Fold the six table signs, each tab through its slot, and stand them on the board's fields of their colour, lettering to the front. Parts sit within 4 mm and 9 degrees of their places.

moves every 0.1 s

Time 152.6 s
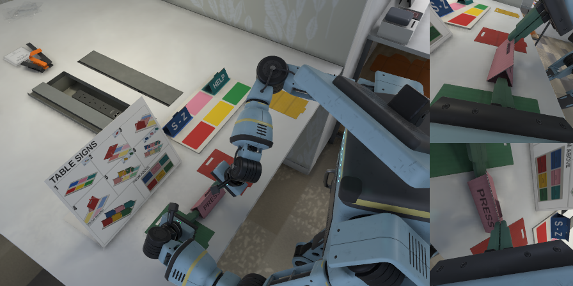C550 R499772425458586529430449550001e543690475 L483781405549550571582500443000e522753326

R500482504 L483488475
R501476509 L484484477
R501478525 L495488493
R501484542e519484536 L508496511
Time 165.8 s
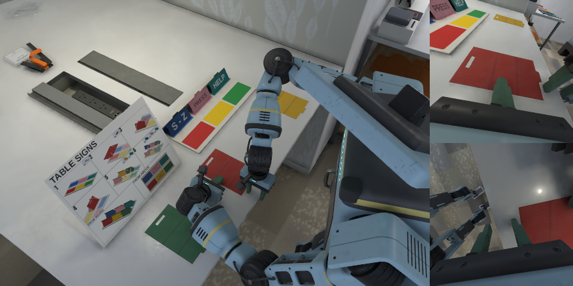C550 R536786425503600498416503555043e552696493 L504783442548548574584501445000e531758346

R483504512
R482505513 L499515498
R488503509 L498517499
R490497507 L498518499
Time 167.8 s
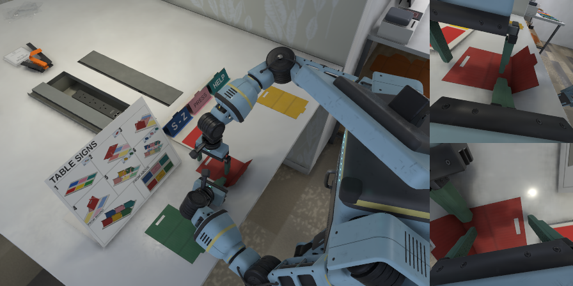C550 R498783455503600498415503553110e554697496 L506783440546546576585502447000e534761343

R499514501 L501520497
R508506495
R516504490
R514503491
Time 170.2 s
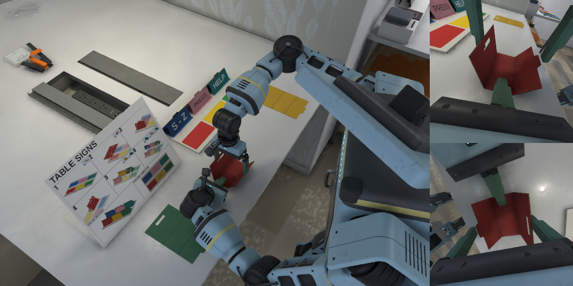C550 R514772446510599493418512556110e559690502 L506783440546548575585501447000e534761343

hold
hold
hold
hold
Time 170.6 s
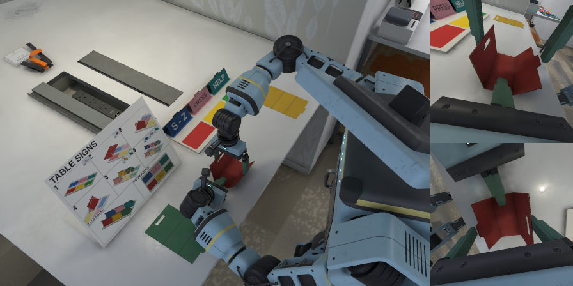C550 R514772446510599493418512556110e559690502 L506783440546548575585501447000e534761343

hold
hold
hold
hold
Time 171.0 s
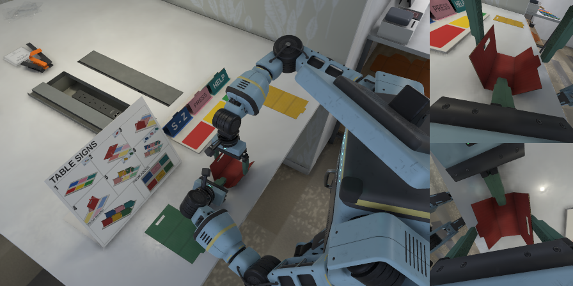C550 R514772446510599493418512556110e559690502 L506783440546548575585501447000e534761343

hold
hold
hold
hold
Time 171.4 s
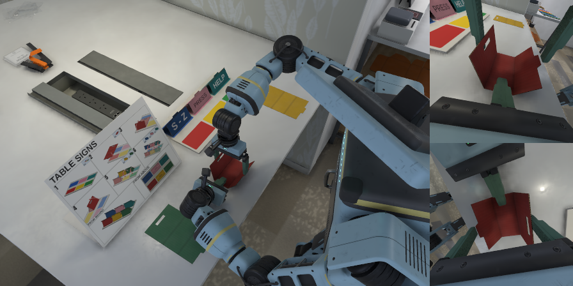C550 R514772446510599493418512556110e559690502 L506783440546548575585501447000e534761343

hold
hold
hold
hold
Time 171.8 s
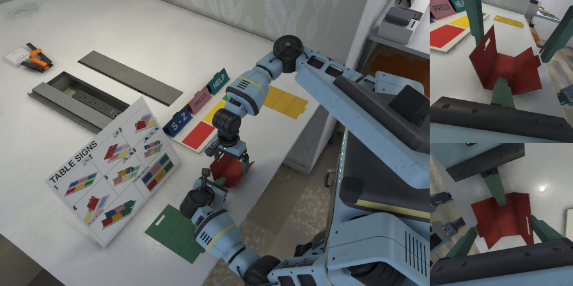C550 R514772446510599493418512556110e559690502 L506783440546548575585501447000e534761343

hold
hold
hold
hold
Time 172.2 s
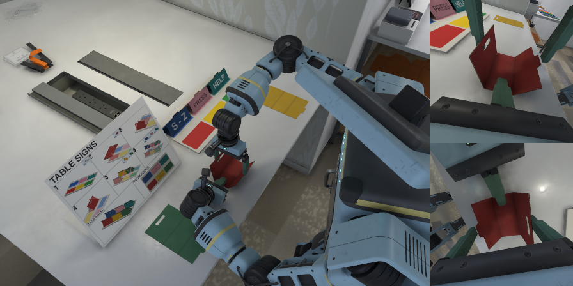C550 R514772446510599493418512556110e559690502 L506783440546547575585501447000e534761343

hold
hold
hold
hold
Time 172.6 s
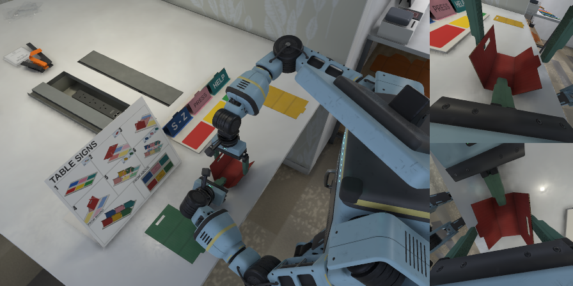C550 R514772446510599493418512556110e559690502 L506783440546547575585501447000e534761343

hold
R514504504 L500513497497502501500
R528508507e514498515 L499513497497503501500
R534514514503501502500e517497518
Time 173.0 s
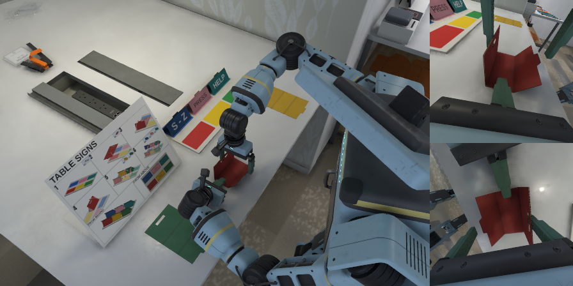C550 R521774448509599494418511556110e562689505 L506783440548547574584501445000e533760343

R529518518506501507460
R508509516508500512460
R490504513510500513460
R482502512510500514460
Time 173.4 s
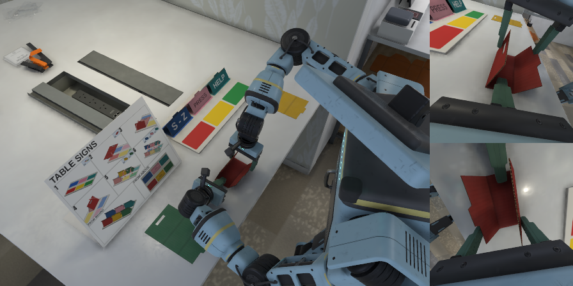C550 R525777454494600505418492556080e566688509 L506783440548547574584501445000e533760343

R482501511510500515460
R489501508511500515490
R495501503511500515477
R499501500511500516500e490502490
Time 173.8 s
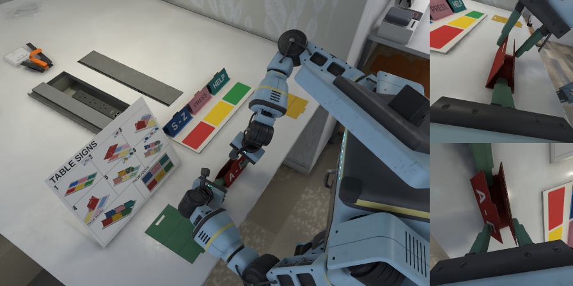C550 R520777457469592522424462552039e564688507 L506783440548547574584501445000e533760343

R499501500510500515500
R499500499506500510500
hold
R501501500
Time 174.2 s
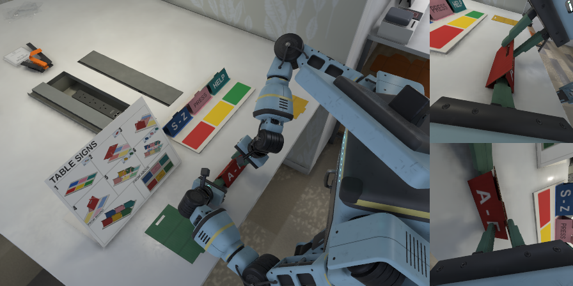C550 R520777456458586529429449549029e561689504 L506783440548547574584501445000e533760343

R502501499500500499489
hold
R500500500500500500500
hold
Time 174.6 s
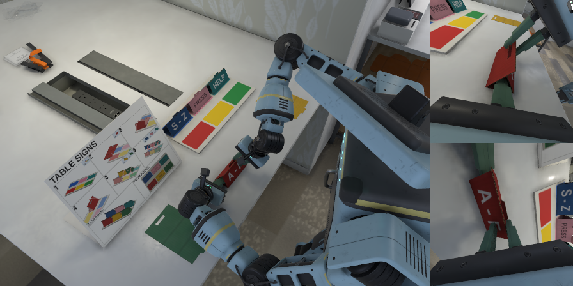C550 R521777456459586529429450549021e561689504 L506783440548547574584501445000e533760343

hold
hold
R499500500500500500506
hold
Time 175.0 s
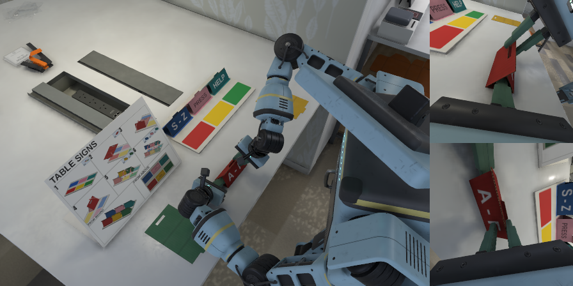C550 R521777456459587528429450549021e561689504 L506783440548547574584501445000e533760343

hold
R499496501501500501510
R498492501501500501492 L500512497
R498490501 L498506494
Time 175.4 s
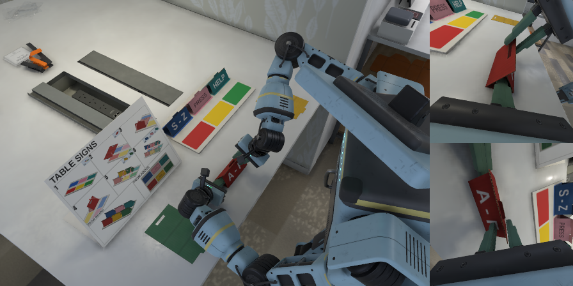C550 R520775456458586529429449549015e561688504 L506783440548548574584501445000e533760343

R499491501 L497500491
R499495501 L497498494
L499498498
hold
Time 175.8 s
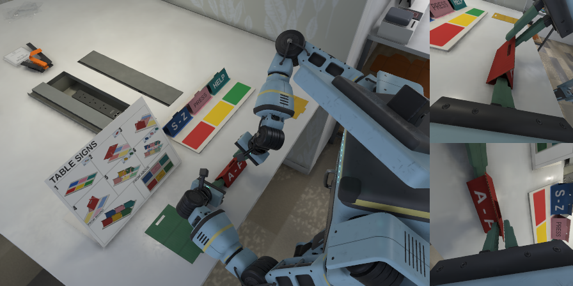C550 R520773456458586529429449549013e562687505 L505782438548550573584500445000e532760342

R500501500500500500487
hold
hold
hold
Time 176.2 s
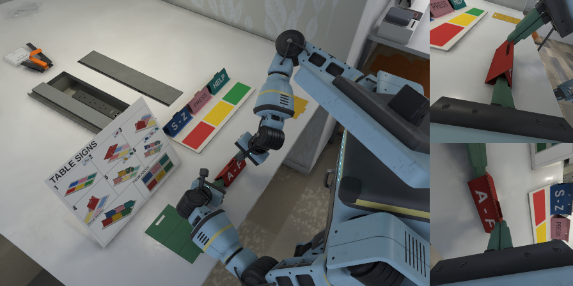C550 R520772456458586529429449549001e562686505 L505782438547550573584500445000e532760342

R501501500 L499501498
R501497500 L493499490
R500492500 L487494481
R499484502 L484487475
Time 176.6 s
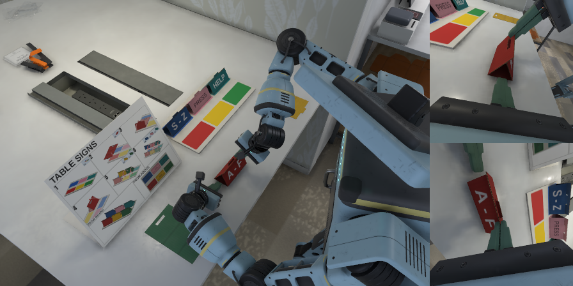C550 R520770457458586529429449549001e562685505 L501780432547550573584500445000e531759339

R497478507e510482506 L483484474e488493482
R491478520500499499500e519481513 L482488477
R486483533e526487519 L483496482
R483492542e527494521 L483499485
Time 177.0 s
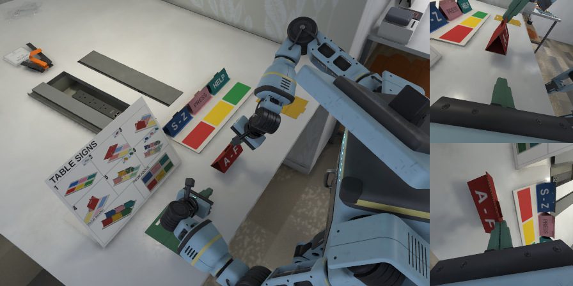C550 R515761467458586529429449548001e570678510 L493775423547550573584500445000e526756333

R482499545e527506522 L483501485
R481500545500499500500e526513521 L482500484
R481499543 L483498485
R485501537 L486500487
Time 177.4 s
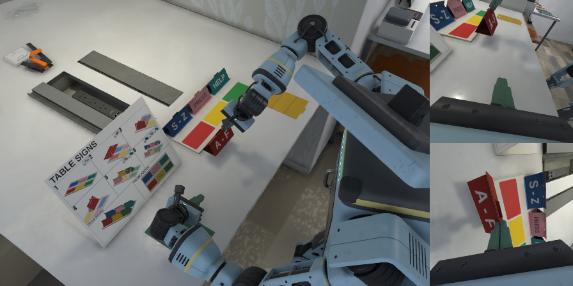C550 R508761484458586528428450548001e581681518 L487775417547550573584500445000e523753331

R488500529 L489499490
R494501515 L494500494
R498501504
R500500500
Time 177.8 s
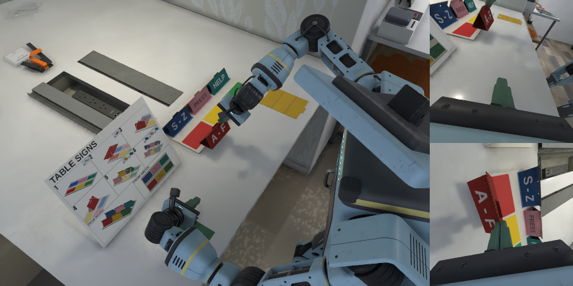C550 R505761491458586528428449547001e583682520 L484775414548550573584500445000e521751331

R500500500
hold
hold
hold
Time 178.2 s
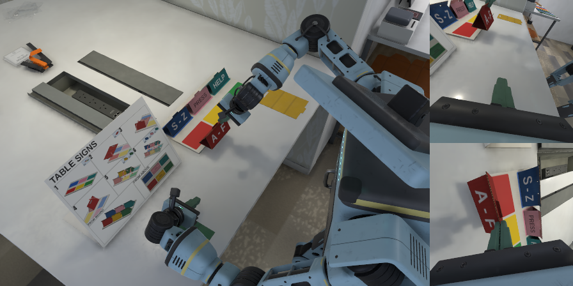C550 R505761491458586528428449547001e583682520 L484775414547550573584500445000e521751331

L500502501
hold
hold
hold
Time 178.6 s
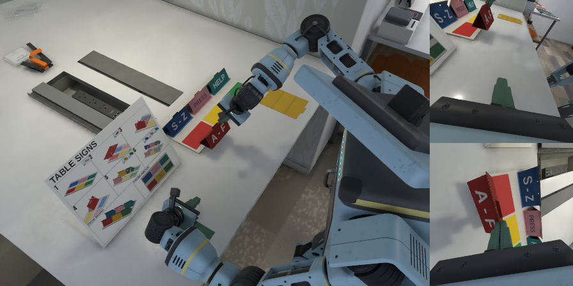C550 R505761491458586528428449547001e583682520 L484775415548550573584500445000e521751331

hold
hold
R488500507
R476501514500499500500
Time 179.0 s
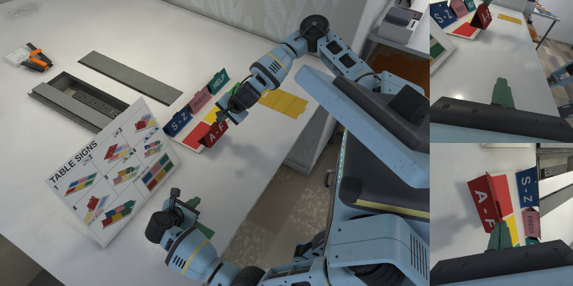C550 R501761493458586528428449547001e583682520 L484775414547550573584500445000e521751331

R467506518
R466512520e482506490
R474518515500499500500
R486521509
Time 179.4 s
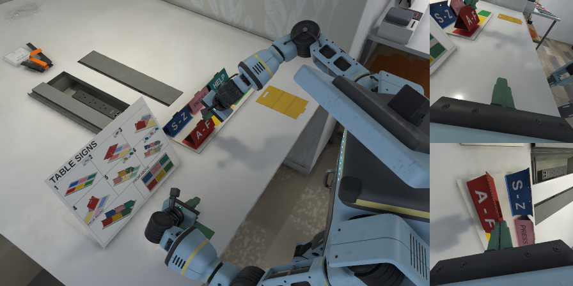C550 R490766500458586528427449547001e576685516 L484775414547550573584500445000e521751331

R495519504
R498513501500500501533
R499506500
hold
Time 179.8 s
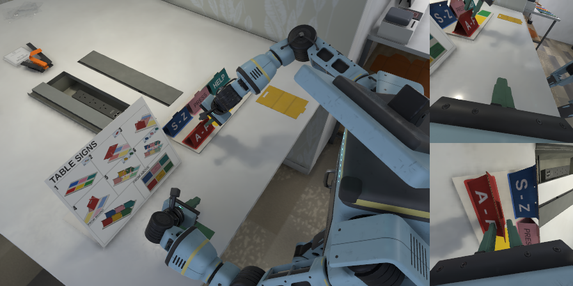C550 R488772501457586528428449546031e574689515 L484775414547550573584500445000e521751331

hold
hold
hold
hold
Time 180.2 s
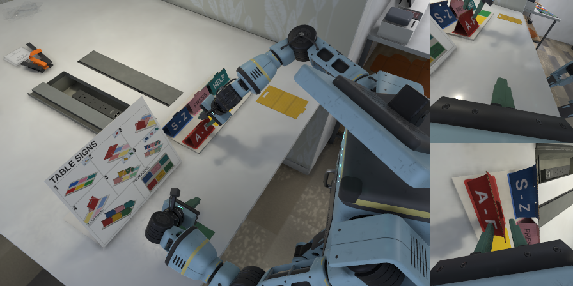C550 R488772501457586528427449546034e574689515 L484775414547550573584500445000e521751331

hold
hold
hold
hold
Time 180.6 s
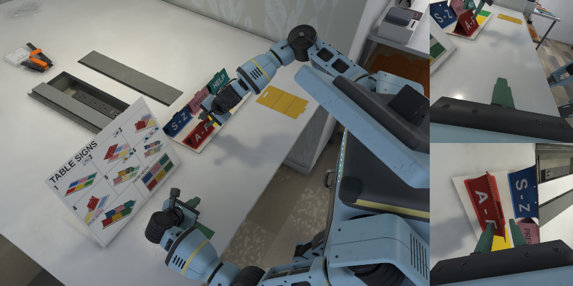C550 R488772501457586528427449546034e574689515 L484775414548550573584500445000e521751331

hold
hold
hold
hold
